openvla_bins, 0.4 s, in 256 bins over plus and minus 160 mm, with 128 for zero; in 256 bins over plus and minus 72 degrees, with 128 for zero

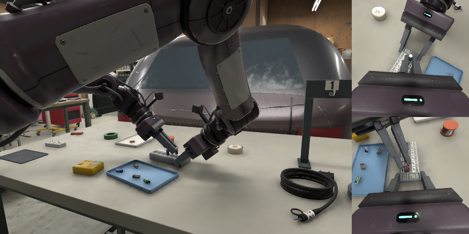R 23 130 682, -57 59 57, 60 -17 78, 55. L -9 97 683, 70 71 -2, -21 18 -96, 9. Camera 275, -3 -98 -19

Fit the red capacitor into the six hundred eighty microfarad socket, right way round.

128 128 128 128 128 128 103 128 132 129 128 128 128 0
